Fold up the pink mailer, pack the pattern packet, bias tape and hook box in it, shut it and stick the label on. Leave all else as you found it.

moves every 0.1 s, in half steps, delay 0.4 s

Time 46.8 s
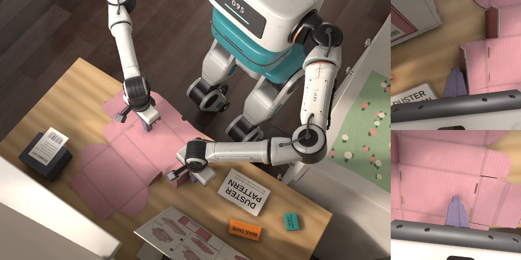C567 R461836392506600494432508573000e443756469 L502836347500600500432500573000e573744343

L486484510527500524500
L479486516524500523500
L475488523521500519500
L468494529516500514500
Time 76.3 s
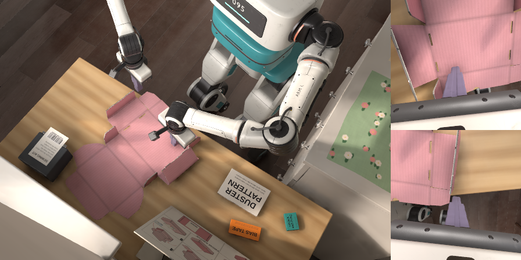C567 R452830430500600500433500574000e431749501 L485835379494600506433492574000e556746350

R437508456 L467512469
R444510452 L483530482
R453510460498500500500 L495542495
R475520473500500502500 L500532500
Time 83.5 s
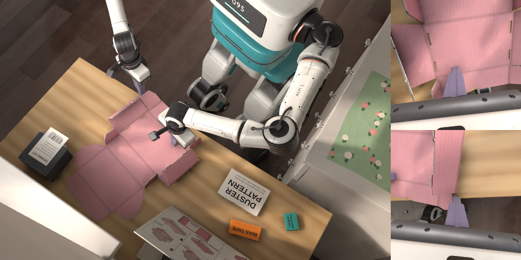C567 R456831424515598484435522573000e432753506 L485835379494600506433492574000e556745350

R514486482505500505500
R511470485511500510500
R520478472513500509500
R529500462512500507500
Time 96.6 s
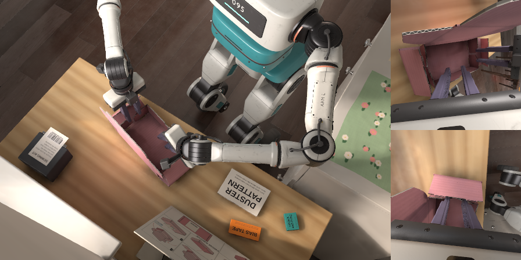C567 R450822399507599491573501568032e437750479 L479807370459580544446440559040e581749343

L524504471
Le504490499
hold
hold
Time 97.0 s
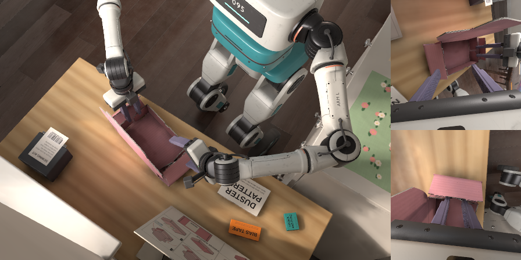C567 R450822399507599491573501568032e437750479 L492799357456576547448435556090e595748342

L498534499
L497566497
L498582499
L496582499
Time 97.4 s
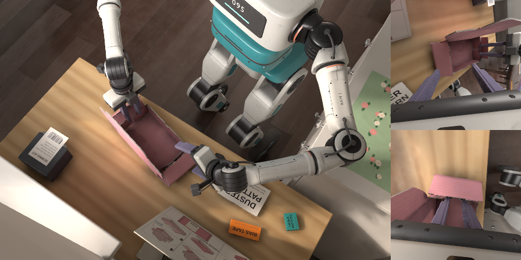C567 R450822399507599491573501568033e437750479 L495799354456577547448436556090e597747342

L491574506
L486560512
L480534519
L473510525
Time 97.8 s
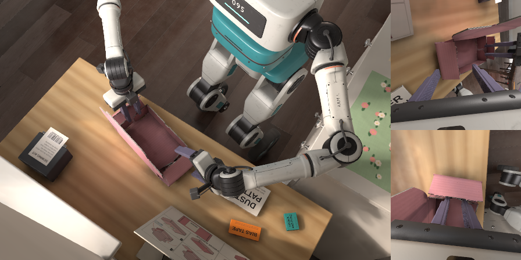C567 R450822399507599491573501568032e437750479 L495810353456577547448436556090e596751342

L477492522
L484480517
L485478514505502505500
L485478514510502508500
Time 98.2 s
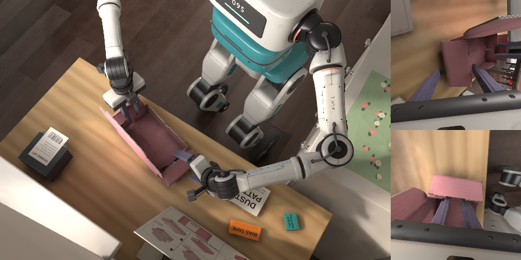C567 R450822399507599491573501568032e437750479 L493822356456576547448436556090e593756343

L485482514513500509500
L483486515511500512486
L482490517511500512500
L481494515511500510472
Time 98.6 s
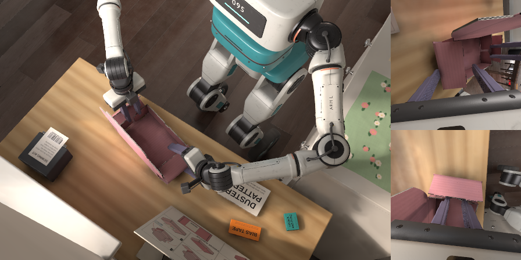C567 R450822399507599491573501568032e437750479 L489819361455575548449434556090e591756343

L490502509
R501524504 L498510499502500501474
L501516496493500498500e500490498
L501518498484500496495
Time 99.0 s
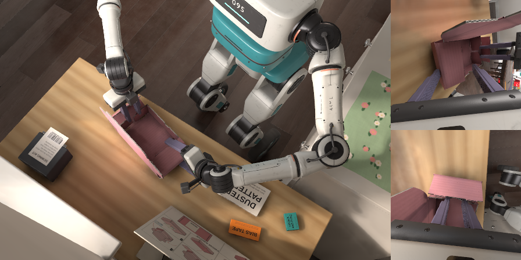C567 R450822399507599491573501568032e437750479 L485815364450567554455426550090e591758344

L501516498475498492500
L500518500470498489496
L498518499468498488500
L496518501466496488497
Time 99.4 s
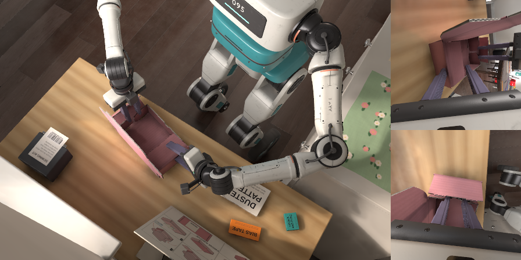C567 R450822399507599491573501568033e437750479 L485817365449566555456425550054e591759344

L498520500466494488500
L498522500468494488496
L498524499466494488500
L498530500466494488496
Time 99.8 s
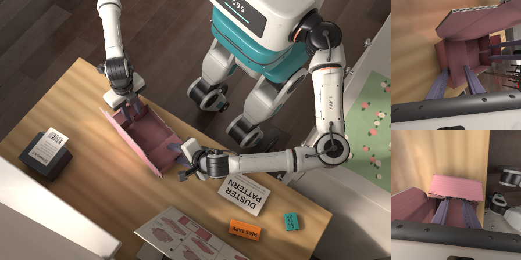C567 R450822399507599491573501568033e437750479 L485820364454580538450441564045e590753343

L501532498466492488500
L500532498466490488500
L501530496468490488500
L501526496470490489500
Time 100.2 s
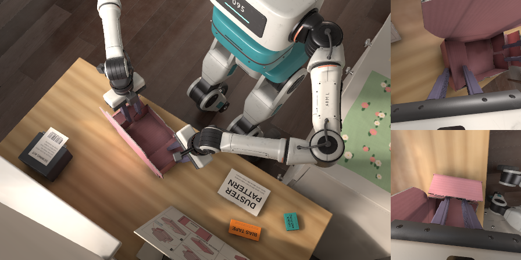C567 R450822399507599491573501568033e437750479 L485824365460591513443464574038e584748342

L501516496482494494500
L501508496495498497476
L507502488500500502500
L511500485501502506500
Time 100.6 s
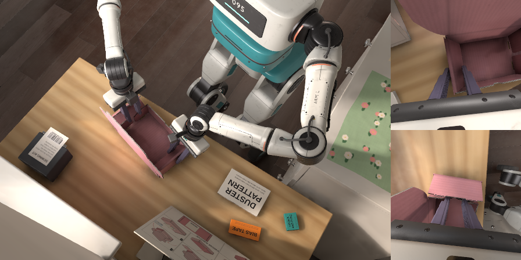C567 R450822399507599492573501568033e437750479 L485829364469594486436490576034e572747344

L509500487
hold
L504504491500500498490
L501504496498500499492
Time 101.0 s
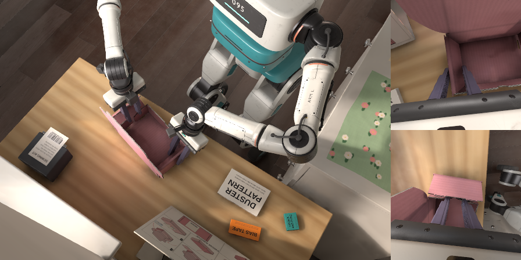C567 R450822399507599492573500568033e437750479 L486831363471593478433497575035e570748345

L501504496497500497492
L501504496499502496492
L501504496500502498492
L498504500500500500495
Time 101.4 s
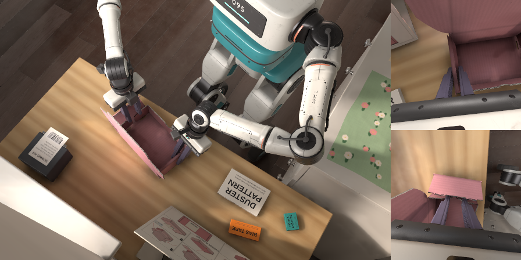C567 R450822399507599491573501568033e437750479 L487831362468593479434494575015e573748344

L498504500500502500495
L498504500500502502495
hold
hold
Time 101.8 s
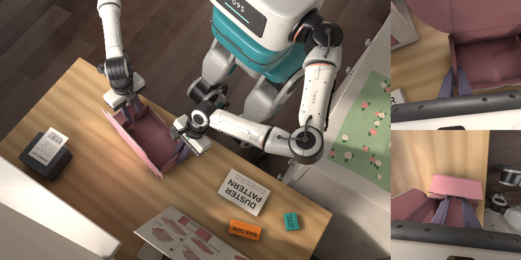C567 R450822399507599491573501568033e437750479 L487830362469593478433496575010e572747344

hold
hold
L498504500503502503527
hold
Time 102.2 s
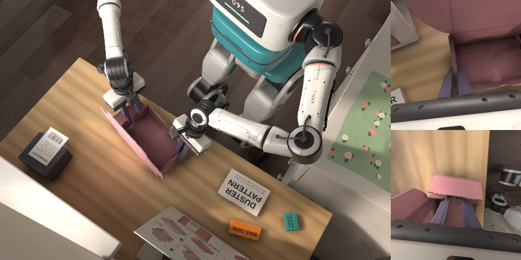C567 R450822399507599491573501568033e437750479 L487830362470593477433497574010e571747344

hold
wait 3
L494496493492516494512
L487484481476544477500
L483470475466564472512
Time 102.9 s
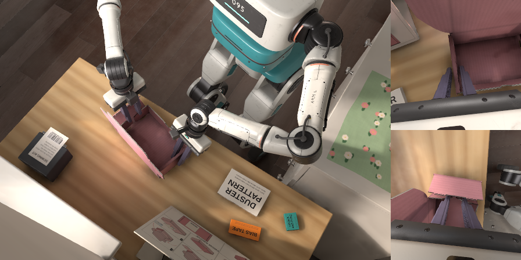C567 R450822399507599491573501568033e437750479 L487831362470593477433497574033e572748344

L485460481463570474500
L486462487463570476507e473450509
L484470494463568476500
L484486500467568475500
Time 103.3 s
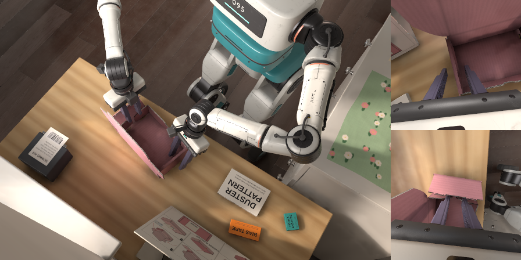C567 R450822399507599491573501568033e437750479 L486829360472593475446507584049e569745345

L484500504474566471500
L485508506481554476500
L491514504489538482500
L496526501493522489500
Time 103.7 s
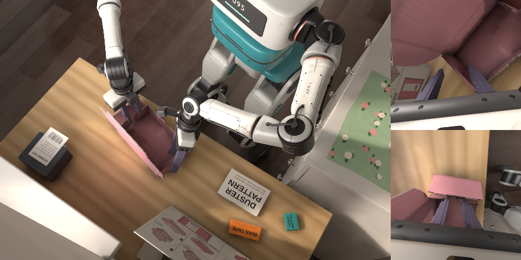C567 R450822399507599491573501568033e437749479 L483821357473589463499538592068e562735347

L496548501
L500550500
L504548501
hold
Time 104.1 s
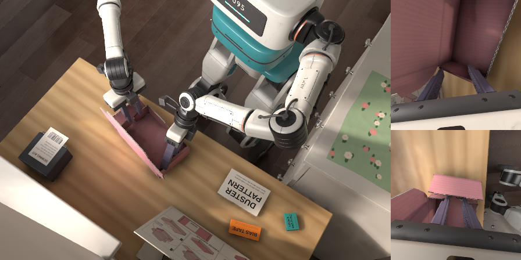C567 R450822399507599491573501568033e437749479 L481822358473588461542548577068e557731349

hold
L505546503
hold
hold
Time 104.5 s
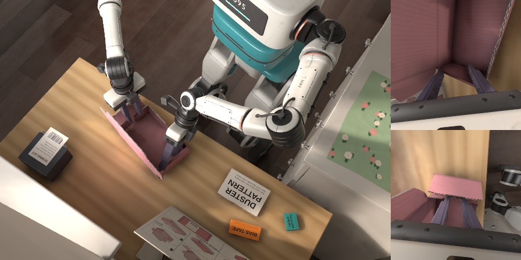C567 R450822399507599491574501568033e437749479 L480824358470585456544553573069e556733350

L510520498
L515498492
L515494492
L510500491
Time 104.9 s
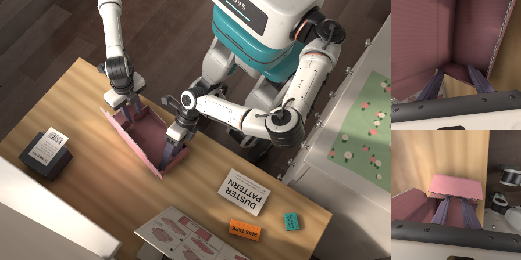C567 R450822399507599491574501568033e437749479 L480824358469584455543554572069e555734350

L510530489
L508556490
L511556493
L511556493
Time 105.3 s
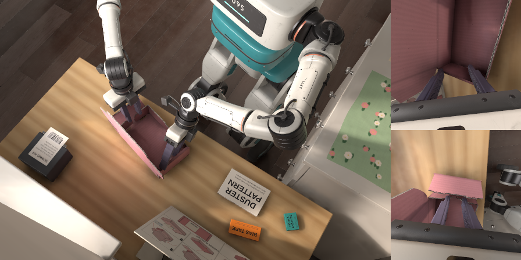C567 R450822399507599491573501568033e437749479 L481823358470587460546550574068e557732349

hold
hold
hold
L511524493
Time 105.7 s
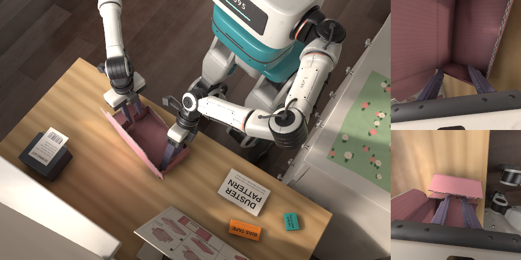C567 R450822399507599490574501568033e437749479 L480824358468584457544553572069e557734349

L511498493
L511494493
hold
L508500492
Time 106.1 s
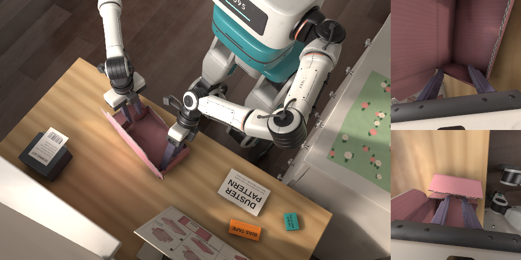C567 R450822399507599490574501568033e437749479 L480824358468584456543555572069e557734349

L506506490
L506534490
L506558490
L509558494
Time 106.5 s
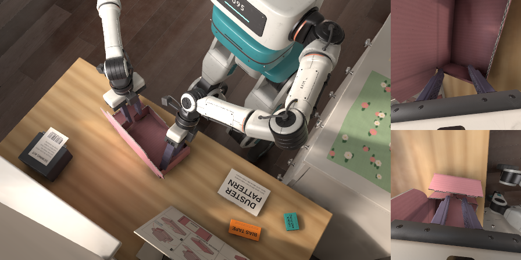C567 R450822399507599491573501568033e437749479 L481823358471587460546549574068e558732349

L511558493
hold
hold
hold
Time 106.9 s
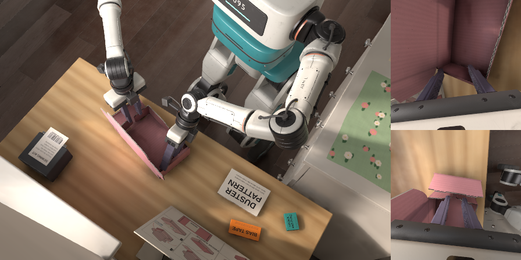C567 R450822398507599490574501568033e437749479 L481824358469586458544551573068e557733349

L511524493
L511498493
L509494494
L509496494
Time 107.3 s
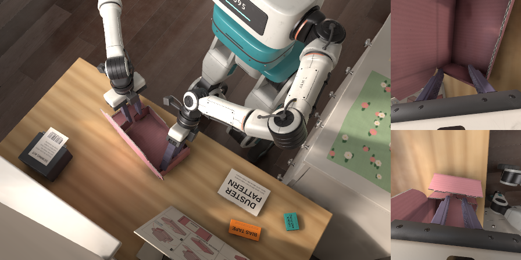C567 R450822399507599490574501568033e437749479 L481824358468584456543555572069e557734349

hold
L506508492
L506534490
L506558492
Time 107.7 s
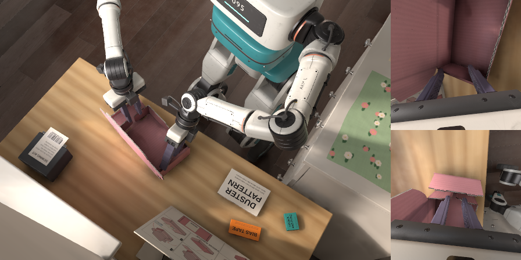C567 R450822399508599491574500568033e437749479 L481823358470587460545550574068e558732349

L508560492
hold
hold
L509556494
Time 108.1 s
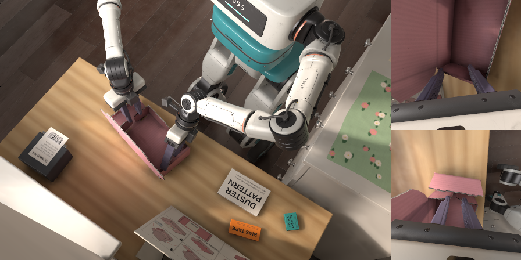C567 R450822398507599491573501568033e437749479 L481824358471587460545549574068e558732349

hold
hold
L509524494
L511498493
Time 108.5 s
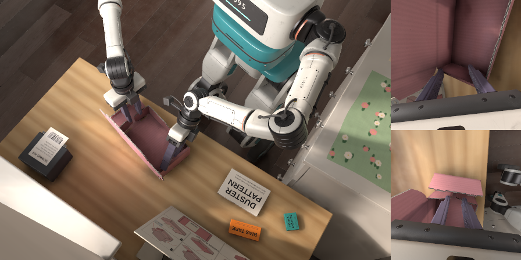C567 R450822399507599490574501568033e437749479 L481824358468584456543554572069e557734349

L509494494
L508496492
hold
L506508490
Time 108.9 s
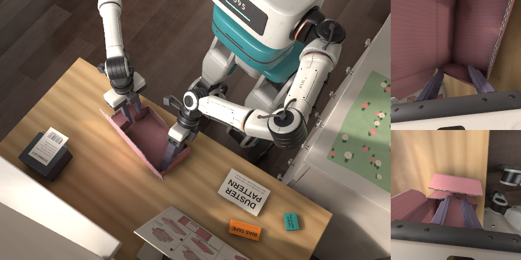C567 R450822399507599491574501568033e437749479 L481824358469584457543554573069e557733349

L506534490
L506558492
L509560494
hold
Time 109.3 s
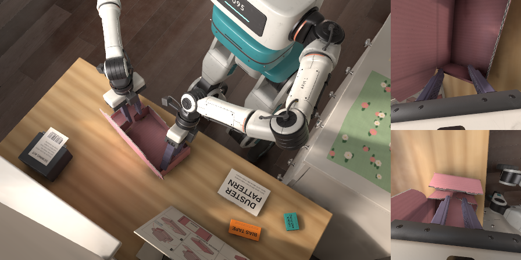C567 R450822399508599491573500568033e437749479 L481823358471587461546549574068e558732348

hold
hold
hold
R495530505 L509536494
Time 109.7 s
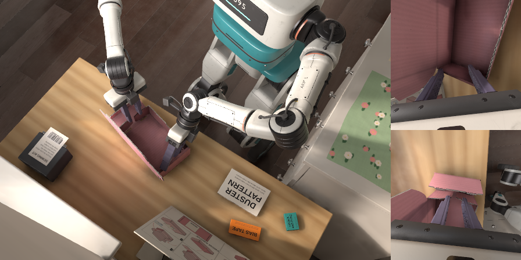C567 R450822399507599490574501568033e437749479 L481824357468585457543553573069e557734349

R496534507 L508518492
L508504490
R494534508 L509494487
L509494485
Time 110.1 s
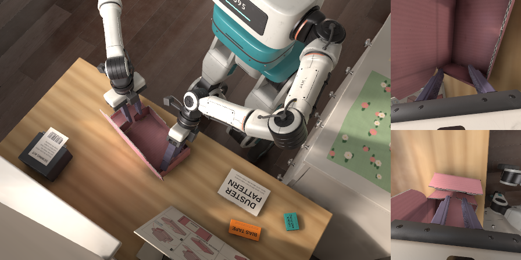C567 R450822399507599490574501568033e437749479 L481824357468584456543555572069e557734349

L509498485
R495534505
hold
R496534507
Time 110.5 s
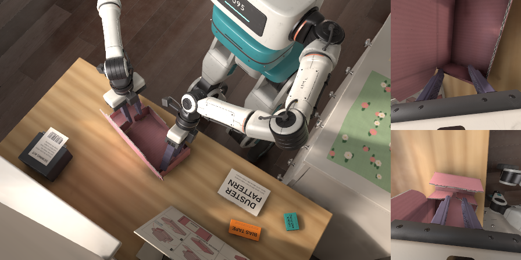C567 R450822399508599491574500568033e437749479 L481823357470587460545550574068e558732348

hold
L507506488
L509518485
R496532507 L509532485
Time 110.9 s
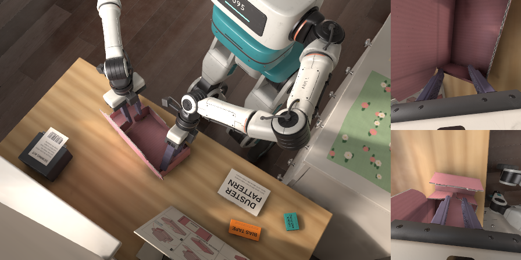C567 R450822398508599491573500568033e437749479 L481822357470587461546548575068e559731348

R494528510 L507542488
R494524510 L509556487
R494522508 L509558487502500491500
hold
hold
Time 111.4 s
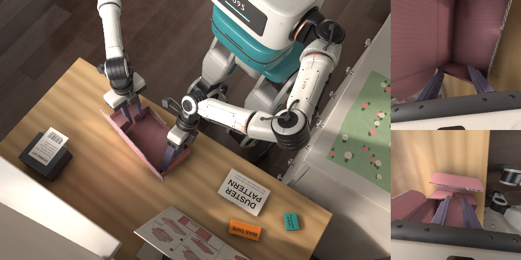C567 R450822398508599491573501568033e437749479 L481824357470587461545549575068e559732348

L510556489
hold
hold
R499500502 L508544492
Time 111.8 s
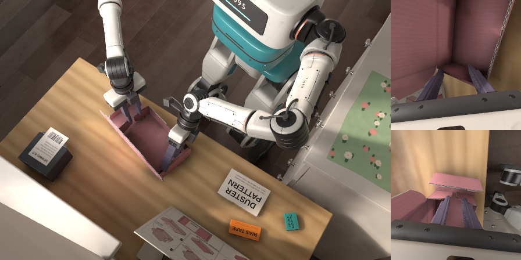C567 R450822399507599490574501568033e437749479 L481824357468585457543553573069e558734349

R506482499 L505532495
R523482484505500503500 L505530497
R537498474505500505500
R529540478
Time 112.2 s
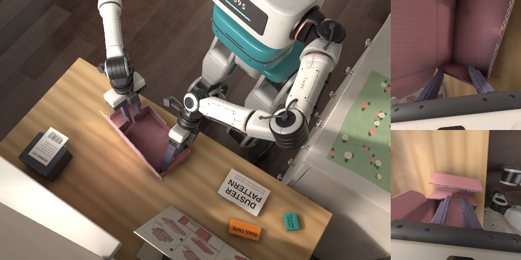C567 R450822399507599490574501568033e437749479 L481824357468584457543554573069e558734349

R514574488
R501574496
R499558496
R499550496
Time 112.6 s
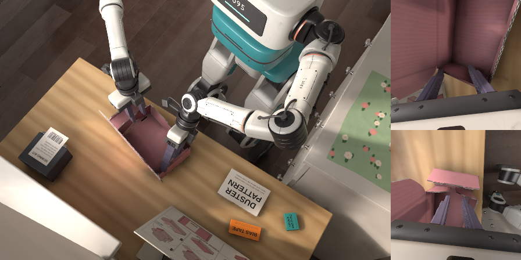C567 R455819396505600494574500568033e439747474 L481824356470585457544552573069e557733349

R499546496
R498530499
R498530499 L506528499
L508512498
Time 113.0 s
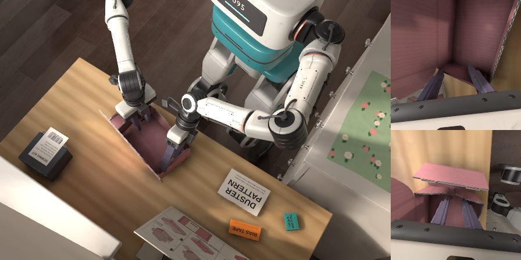C567 R457833395505600495574500568033e441754472 L481824356470585457544552573069e557733349

L509496496
L509494496
R496530499500502500500 L506496492
R496530501
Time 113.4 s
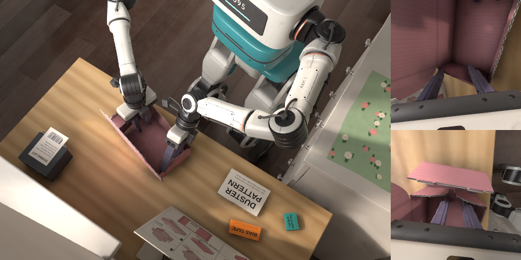C567 R457835395505600495574500568033e442755471 L481824356470585458545552573069e557733349

hold
hold
L504516493
L506532490
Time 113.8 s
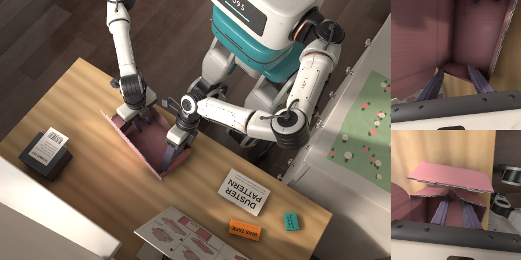C567 R457835395505600495573500568033e442755471 L481823357471587461546548574068e559732348

R496524501 L506544490
R498520500 L507554488
R498518500 L508556490
L510556489
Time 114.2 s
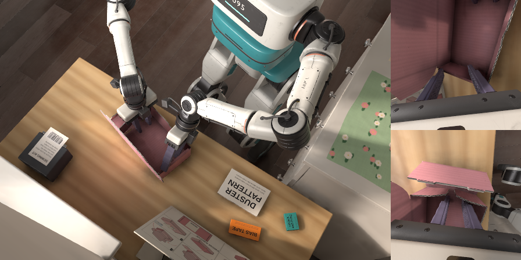C567 R457835395504600495574500568033e442755470 L481823357471588461546548575067e559732348

hold
hold
R500490498 L506544492511500487500
R499462496500502498523 L503538495511502487500
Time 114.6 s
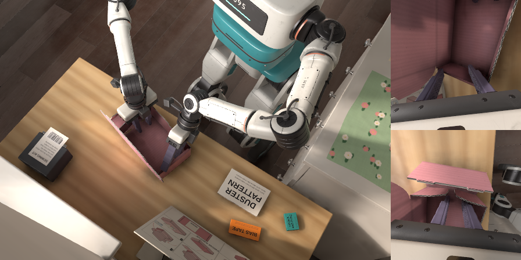C567 R457835395504600495574501568033e442755470 L481824357469585457544553572069e558733348

R489430490 L503536497
R482420494496502499533 L506536500
R477436500494502500500 L506536500512500491500
R473462509496500499500
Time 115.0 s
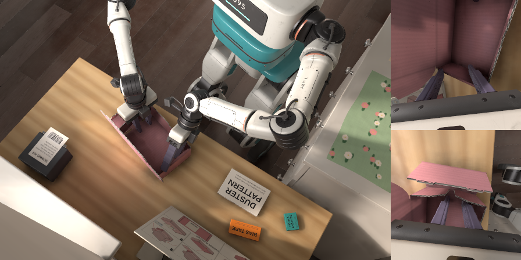C567 R458835395504600495574500567033e442755471 L481824356468584456544554572069e558733349

R474490511
R478512512
R485530508
R494538501
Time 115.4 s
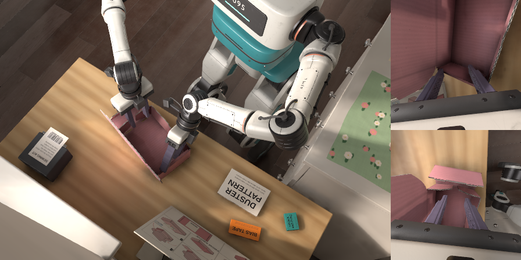C567 R455819395504600491575503566059e439748474 L481824356469585457545553572069e558733349

R498526499
R500520500 L506534500
L506514500
R502518501502500500489 L508494498
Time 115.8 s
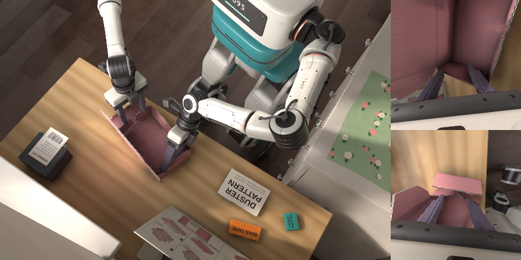C567 R451819397505599490575503566066e437748478 L481824356469585457545553572069e558733349

R503520503504500499500 L506490499
R503524505503500497500
R505524505503500497500
hold
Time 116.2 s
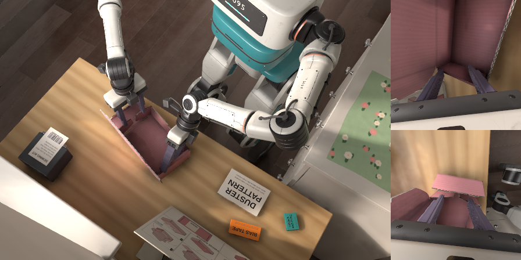C567 R450821397505599490575503566066e437749478 L481824356469586458546552572069e558732348

hold
hold
hold
R500522502 L502504493
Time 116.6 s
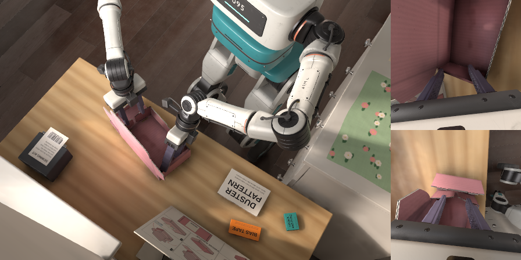C567 R450821397507599491575501567055e438749477 L481822356471587461547548574068e559731348

R500524502 L503508489500500500500
L503518487
L503528489500500498500
R499526504 L506542490
L506556490
L508558490
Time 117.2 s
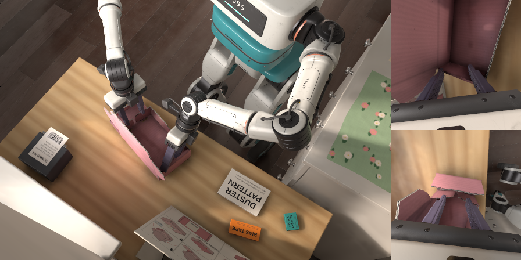C567 R451821397507599491575501566055e438749477 L481823356471588462548548574068e560731348

hold
hold
hold
L505526495
